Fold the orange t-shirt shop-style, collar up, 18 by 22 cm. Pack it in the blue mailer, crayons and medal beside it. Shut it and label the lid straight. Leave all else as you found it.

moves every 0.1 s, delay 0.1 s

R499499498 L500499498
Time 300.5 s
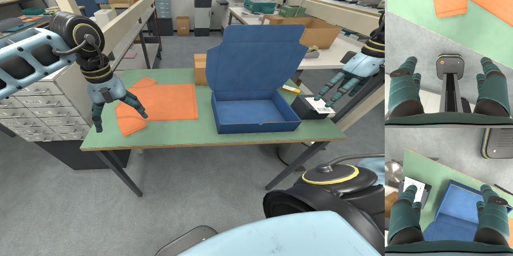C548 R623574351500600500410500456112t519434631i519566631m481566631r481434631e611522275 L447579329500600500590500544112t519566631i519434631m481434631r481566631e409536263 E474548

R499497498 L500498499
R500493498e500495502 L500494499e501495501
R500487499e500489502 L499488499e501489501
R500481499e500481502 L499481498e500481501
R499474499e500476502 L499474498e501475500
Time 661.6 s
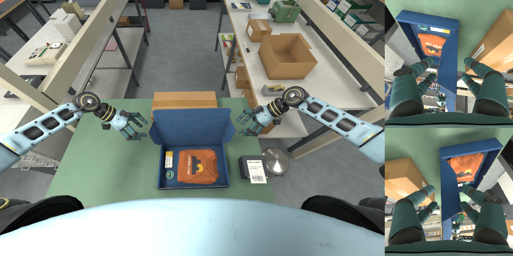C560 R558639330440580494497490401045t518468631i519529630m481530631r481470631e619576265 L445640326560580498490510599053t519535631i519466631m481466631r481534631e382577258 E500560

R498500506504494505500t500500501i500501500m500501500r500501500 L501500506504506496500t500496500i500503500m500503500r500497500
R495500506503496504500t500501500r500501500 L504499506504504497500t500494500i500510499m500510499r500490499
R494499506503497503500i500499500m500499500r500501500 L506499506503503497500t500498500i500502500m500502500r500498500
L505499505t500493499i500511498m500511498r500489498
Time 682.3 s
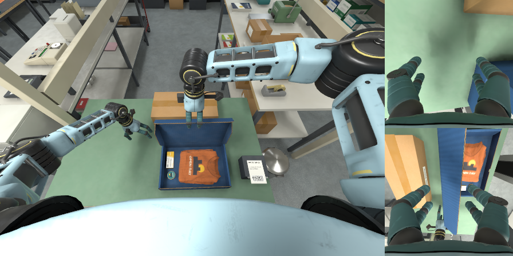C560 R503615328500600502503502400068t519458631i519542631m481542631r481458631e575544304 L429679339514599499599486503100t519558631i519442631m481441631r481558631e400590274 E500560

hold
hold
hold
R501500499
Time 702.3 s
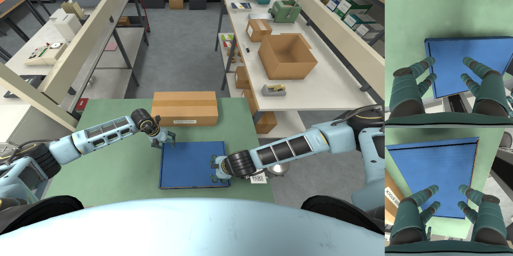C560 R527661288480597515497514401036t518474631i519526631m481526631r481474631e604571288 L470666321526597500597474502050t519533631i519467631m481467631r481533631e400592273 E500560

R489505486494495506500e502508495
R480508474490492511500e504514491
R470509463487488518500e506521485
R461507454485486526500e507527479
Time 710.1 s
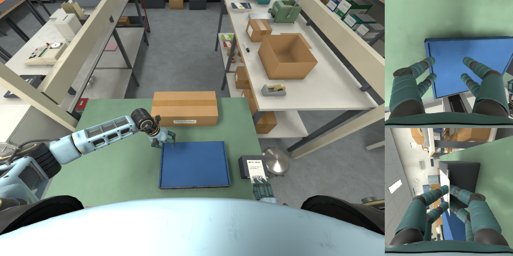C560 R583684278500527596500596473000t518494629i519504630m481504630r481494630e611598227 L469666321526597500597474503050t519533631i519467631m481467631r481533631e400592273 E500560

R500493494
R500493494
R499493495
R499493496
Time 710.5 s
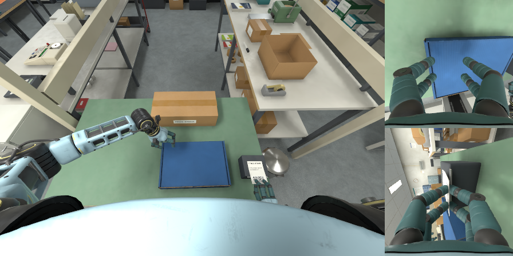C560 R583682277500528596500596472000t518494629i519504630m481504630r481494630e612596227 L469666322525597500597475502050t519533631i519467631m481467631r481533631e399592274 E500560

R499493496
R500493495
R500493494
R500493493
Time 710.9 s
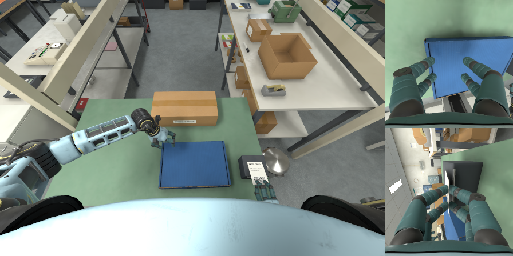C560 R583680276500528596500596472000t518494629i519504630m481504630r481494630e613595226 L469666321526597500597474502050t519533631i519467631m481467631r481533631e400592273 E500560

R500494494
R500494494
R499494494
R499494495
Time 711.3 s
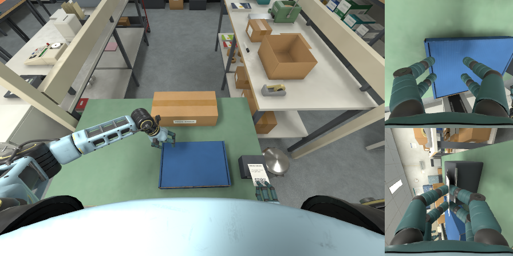C560 R583678274500528596500596472000t518494629i519504630m481504630r481494630e614594226 L469666322525597500597475502050t519533631i519467631m481467631r481533631e399592273 E500560

hold
R500498498
hold
hold
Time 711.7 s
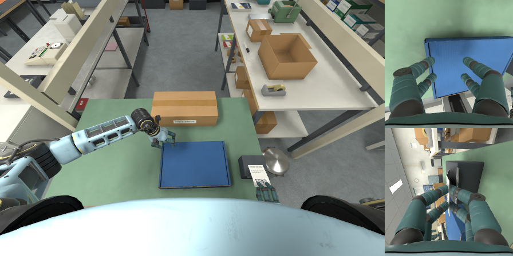C560 R583677274500527596500596473000t518494629i519504630m481504630r481494630e614593226 L469666322525597500597475502050t519533631i519467631m481467631r481533631e399592273 E500560

R499490499500500501500
R498480498
R496474498
R494473498
R491476499
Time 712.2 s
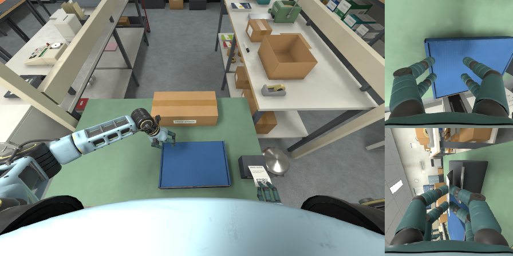C560 R582671273500528596500596472000t518494629i519504630m481504630r481494630e618588226 L469666322525597500597475502050t519533631i519467631m481467631r481533631e399592273 E500560

R487480499
R480484502
R474486505
R466488508
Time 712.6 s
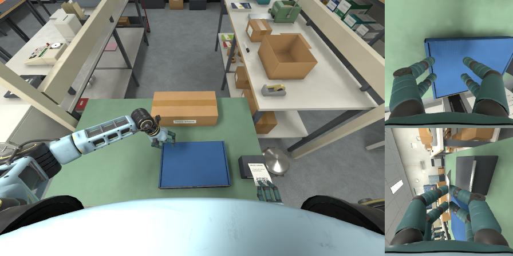C560 R578666273500528596500596472000t518494629i519504630m481504630r481494630e619586226 L469666322525597500597475502050t519533631i519467631m481467631r481533631e399592273 E500560

R462490510
R459493511
R459495511
R459498510500499500500
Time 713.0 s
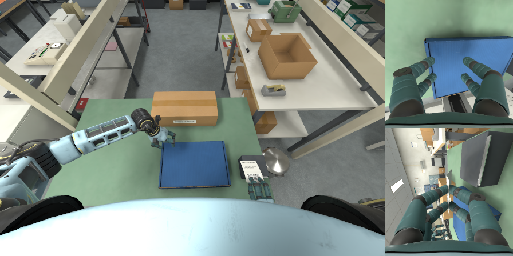C560 R567663276500528596500596472000t518494629i519504630m481504630r481494630e617589226 L469666322525597500597475502050t519533631i519467631m481467631r481533631e400592273 E500560

R459499509499499500500e484520501
R460499509
R460500509499499500500t500519490i500469477m500470477
R459500509
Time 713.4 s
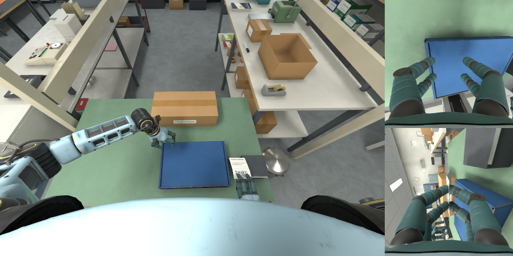C560 R553662280500528596500596472000t518494629i519504630m481504630r481494630e610598225 L469666322525597500597475502050t519533631i519467631m481467631r481533631e400592273 E500560

R459500509499498500500
R459500508
R460500508
R460500508499499500500
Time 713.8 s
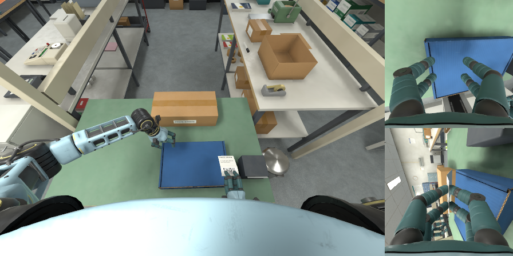C560 R540663283499529596500596471000t518494630i519504630m481504630r481494630e603605225 L470666322525597500597475502050t519533631i519467631m481467631r481533631e400592273 E500560

R461500508498499500500
R461500507
R462501506498499501500
R463501506
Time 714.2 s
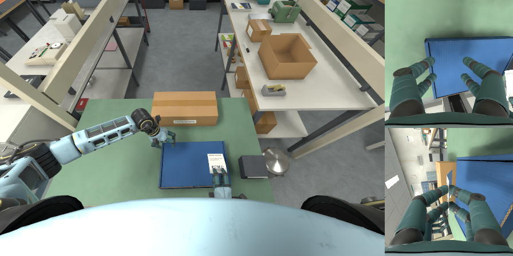C560 R529663286498530595501595470000t518494630i519504630m481504630r481494630e596609225 L470666322526597500597474502050t519533631i519467631m481467631r481533631e400592273 E500560

R465501506
R466501505498499500500
R467502505
R468502504
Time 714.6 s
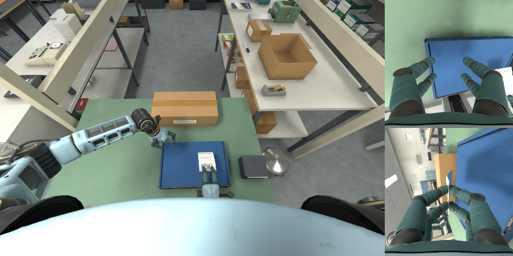C560 R518663288498532595500595468000t518494630i519504630m481504630r481494630e587614225 L470666321526597500597474502050t519533631i519467631m481467631r481533631e400592273 E500560

R470502504498500500500
R472502504
R475502503
R482501502
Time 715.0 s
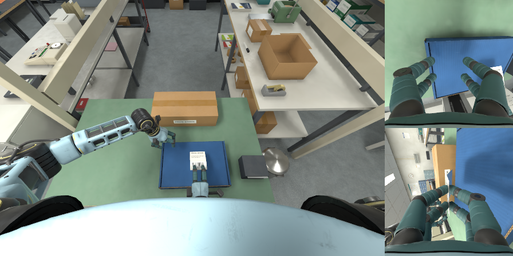C560 R508664290498533594500594467000t518494630i519504630m481504630r481494630e579617225 L470666321526597500597474502050t519533631i519467631m481467631r481533631e400592273 E500560

hold
hold
R500500499
hold
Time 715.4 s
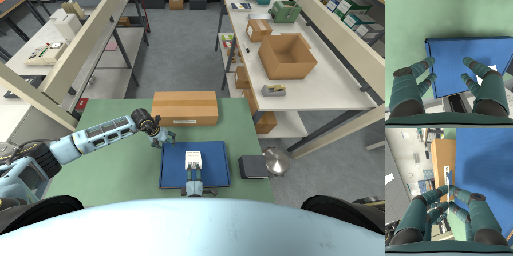C560 R503664290498534594500594466000t518494630i519504630m481504630r481494630e575618226 L470666321526597500597474502050t519533631i519467631m481467631r481533631e400592273 E500560

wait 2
R502502501499500500500 L504499499
R503504503 L509500499500500501500t500499500i500501500m500501500r500498500
R504506505498499500500 L513500499500500502500r500499500
R504507506 L515500500
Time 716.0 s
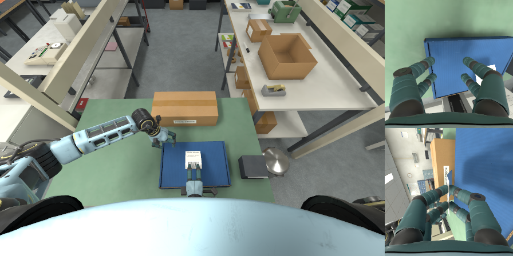C560 R503665291498535594500594465000t518494630i519504630m481504630r481494630e575618226 L471666321525597500597475503050t519533631i519467631m481467631r481533631e401592274 E500560

R504508506498499500500 L516500500500500503500
R503509506498500500500 L516501499r500499500
R503510505498500500500 L517501499500500503500t500499500i500501500
R502510504498500500500 L517502499500500503500
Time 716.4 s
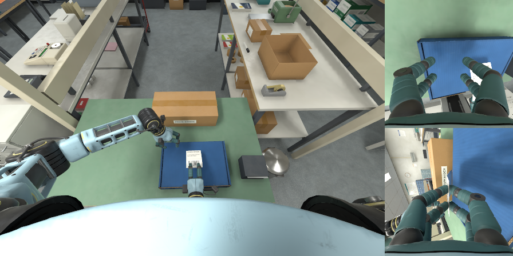C560 R504668293497536593501593464000t518494630i519504630m481504630r481494630e575618227 L475666322523597500597477503048t519532631i519468631m481468631r481532631e404594276 E500560

R501512503497500500500 L518502499501500503500t500496499i500506499m500506499r500494499
R501513502497500500500 L519502499501500503500t500499500i500501500m500500501r500499500
R501512501496500500500 L518503499500500504500t500496499i500506499m500506499r500494499
R501510500495500500500 L518503499500500504500t500500501i500501500m500501500r500499500
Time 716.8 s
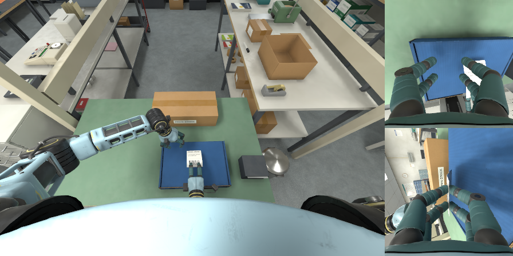C560 R505672294497539592501592461000t518494630i519504630m481504630r481494630e574619228 L481667322519598500598481502043t519530631i519471630m481470631r481529631e410596279 E500560

R500507499495500499500e501500504 L519503499i500499500m500500501r500501500
R500505499494500499500 L519504499500500503500i500498501m500499501
R500504499494500500500 L518504499500500504500i500499501
R500503498493499500500 L518505499500500504500t500498500m500502500r500499501
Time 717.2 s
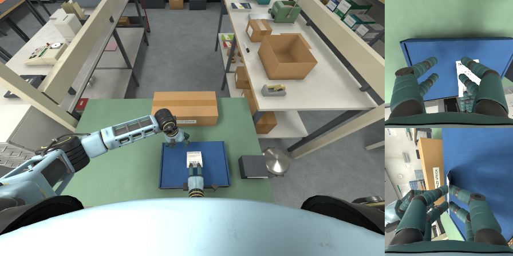C560 R505675294497545589502589455000t518494630i519504630m481504630r481494630e574619229 L487669322516599500599484502043t519530631i519471631m481470631r481529631e416598282 E500560

R500503498493499500500 L518505498500500504500t500499500m500501500r500500501
R501502498493500500500 L518506499501500504500t500499500i500501500m500501500
R501503498494500500500 L517506499501500504500r500499500
R500503499494500500500 L516507498501500504500t500499500i500501500m500501500
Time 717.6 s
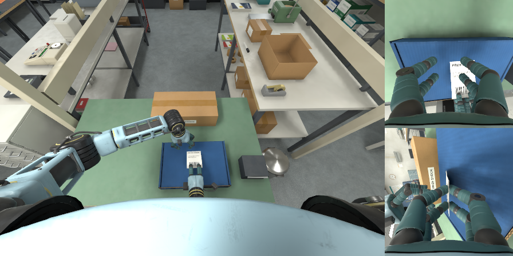C560 R505676294497551586502586449000t518494630i519504630m481504630r481494630e575619229 L492671322511599500599489502042t519529631i519471631m481471631r481529631e423599284 E500560

R500503498494500500500 L516508498500500504500i500501500
R500503498494500500500 L515509498500500504500t500498500m500501500r500498500
R500502498494500500500 L515509498500500504500t500499500i500501500r500499500
R500502499494500500500 L514509498500500504500t500498500i500501500m500501500r500499500
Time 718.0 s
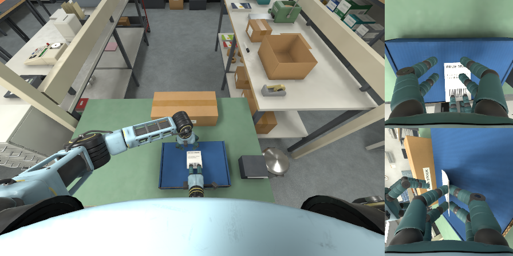C560 R505677294497556583502583444000t518494630i519504630m481504630r481494630e575618229 L496673321507600500600493502040t519528631i519472631m481472631r481528631e428600285 E500560

R500502499495500500500 L513509499t500499500i500502500
R500503498495500499500 L512509499501500503500t500498500i500501500m500501500r500498500
R500502498495500499500 L511509499501500503500t500500499i500502500m500501500r500499500
R500502498495500500500 L510508498501500503500i500501500m500501500
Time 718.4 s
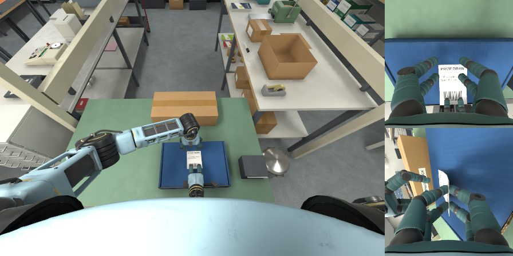C560 R505678293497562579502579438000t518494630i519504630m481504630r481494630e575619228 L501677321503600500600497502037t519526631i519473631m481473631r481527631e436600286 E500560

L507506498500500502500
hold
hold
hold
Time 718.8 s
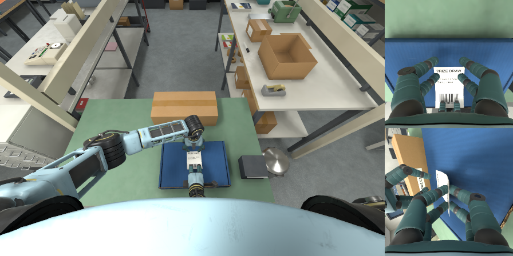C560 R505679293497565576502576435000t518494630i519504630m481504630r481494630e575618229 L503679321500600500600500503036t519526631i519474631m481473631r481526631e439601286 E500560

hold
hold
L500503499
L500507498
L500511498
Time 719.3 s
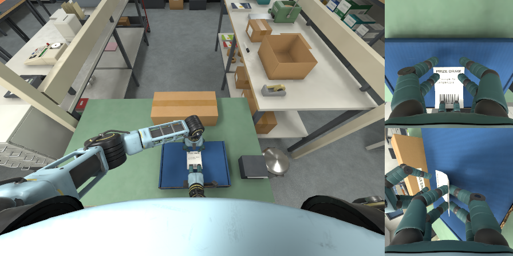C560 R505679293497565576502576435000t518494630i519504630m481504630r481494630e575618229 L503679321500600500600500502036t519526631i519474631m481474631r481526631e439601286 E500560

Ri500469476m500470478r500531477 L499511497
L499509498
L500506498
L500505499
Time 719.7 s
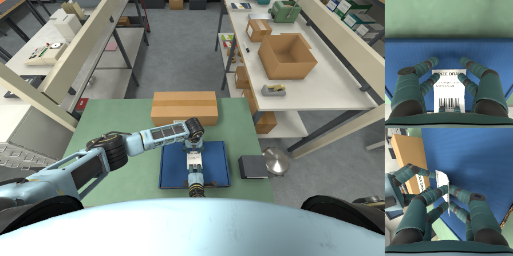C560 R505679293497565576502576435000t518494630i519504630m481504630r481494630e575618229 L503683321500600500600500502036t519526631i519474631m481474631r481526631e440602285 E500560

L500504499
L500503499
L500503499
hold
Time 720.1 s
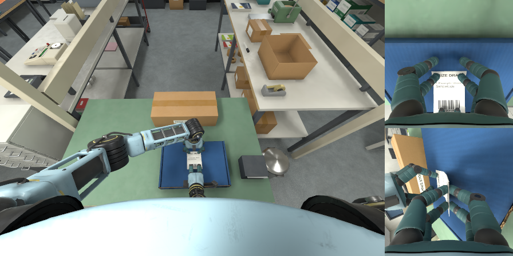C560 R505679293497565576502576435000t518494630i519504630m481504630r481494630e575618229 L503683321500600500600500502037t519526631i519474631m481474631r481526631e441602285 E500560

hold
Lm500501500
L499502499i500501500
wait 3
R499499499t500510495i500483490m500484491r500517490 Lm500501500
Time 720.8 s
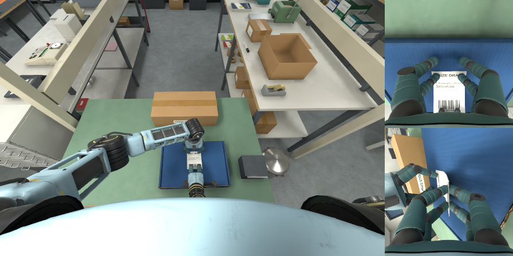C560 R505679294497565576502576435000t518494630i519504630m481504630r481494630e575619229 L503683321500600500600500502036t519526631i519474631m481474631r481526631e441602285 E500560

R499498498501500499500t500501500i500501500m500499500r500499500
R499497498t500498500i500502500m500502500r500498500
R499497497t500496500i500504500m500504500r500496500
R499497497t500493500i500507500m500509500r500494500 Lr500499500
R499496496t500493501i500509500m500510500
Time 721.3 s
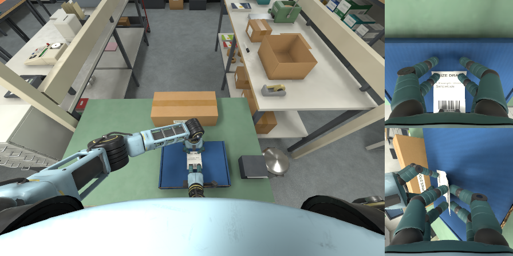C560 R504678293498564577503577436003t518490630i519509631m481509631r481490630e574619228 L503683321500600500600500502036t519526631i519474631m481474631r481526631e441602285 E500560

R499494493t500496501i500506501m500509500 Li500501501
R500492491i500503500m500506499r500497501
R500491488
R501491488 Lm500501500
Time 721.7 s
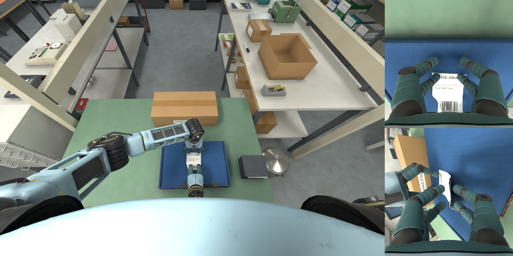C560 R504676291498564577503577436013t518485631i519515631m481518631r481486631e575618227 L503683321500600500600500502036t519526631i519474631m481475631r481525631e441602285 E500560

R500493486 Lr500501500
R500496484m500499500
R500499481m500498500 Lm500499500
R501501479
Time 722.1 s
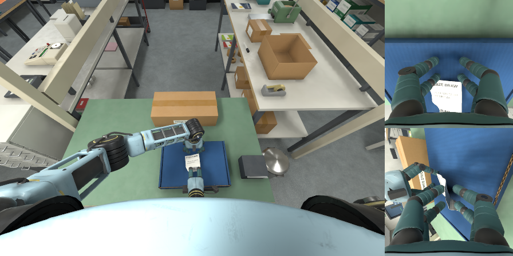C560 R504674287498564577503577436013t518485631i519515631m481518630r481485631e576617225 L503683321500600500600500502036t519526631i519474631m481475631r481526631e441602285 E500560

R501502478m500498500
R500503476m500498500
R500504476m500498501
R500506476m500498501
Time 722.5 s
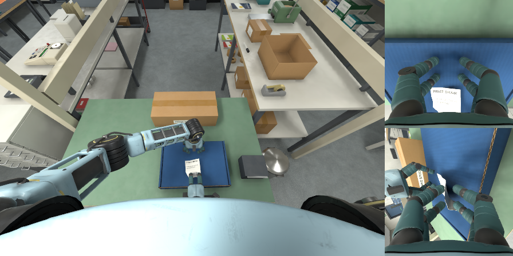C560 R505675280498564577503577436013t518485631i519515631m481516631r481485631e577617222 L503683321500600501600500502036t519526631i519474631m481474631r481526631e441602285 E500560

R500508476
R500510476
R500512477m500499500
R500515479
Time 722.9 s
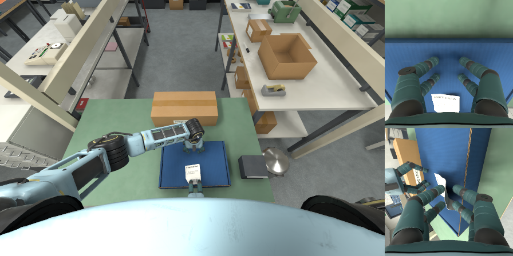C560 R505678273498564577503577436013t518485631i519515631m481515631r481485631e577616220 L503683321500600501600500502036t519526631i519474631m481474631r481526631e441602285 E500560

R500516483
R500517488
R500518492
R500519494m500501500
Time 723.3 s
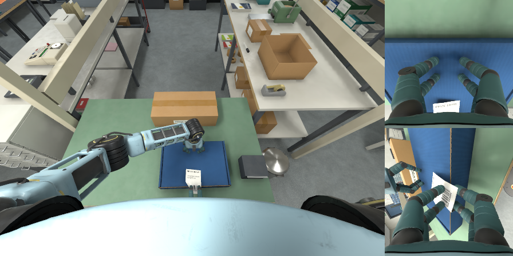C560 R505683268498563577502577437013t518485631i519515631m481511631r481481631e575616218 L503684321500600501600500502036t519526631i519474631m481474631r481526631e441602286 E500560

R500521496m500505500 Li500499500
R500522499r500509499
R499522502m500513503r500515498
R499518505m500505501r500526496
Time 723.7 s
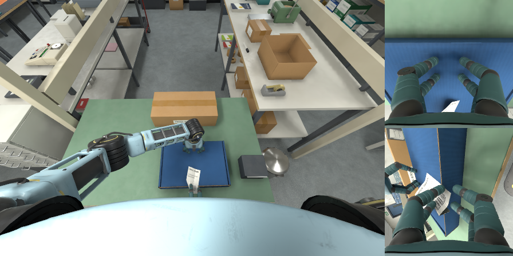C560 R505689267497563578502578437013t518485631i519515631m481514630r481477633e573617219 L503684321500600501600500502037t519526631i519473631m481474631r481526631e441602286 E500560

R499509504498500499500m500501501r500513497 Li500501500
Rr500514497
Rr500516497 L500502500
Rr500518496
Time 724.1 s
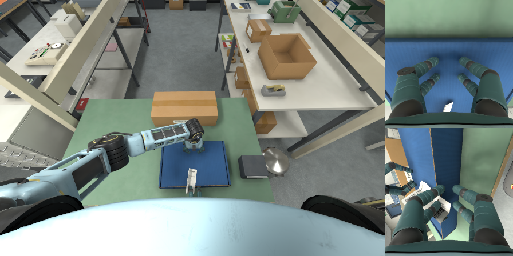C560 R504690268497563578502578437013t518485631i519515631m481515631r481476633e572617220 L503684321500600501600500502036t519526631i519474631m481474631r481526631e441602286 E500560

Rr500520495 L500503500
Rr500522495 Lt500500501
Rr500524494 Li500500501
Rr500525493
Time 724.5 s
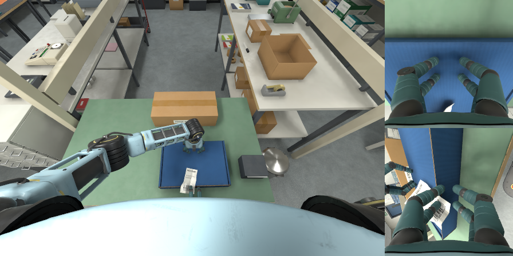C560 R505690268497563578501578437013t518485631i519515631m481515631r481476633e572617220 L503684321500600501600500502036t519526631i519474631m481474631r481526631e441602286 E500560

Rr500526493
Rr500528492
Rr500529491
Rr500530490 L499503500
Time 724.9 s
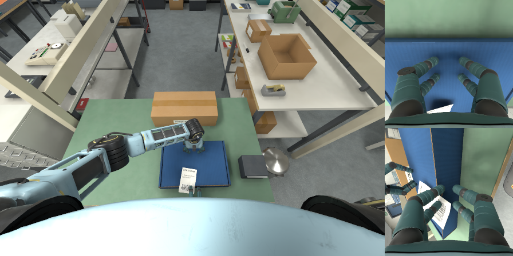C560 R504689268497563578501578437013t518485631i519515631m481515631r481478633e572617220 L503684321500600501600500502036t519526631i519474631m481474631r481526631e441602286 E500560

Rr500531489
Rr500531488
Rr500532487 Lt499501500
Rr500533487
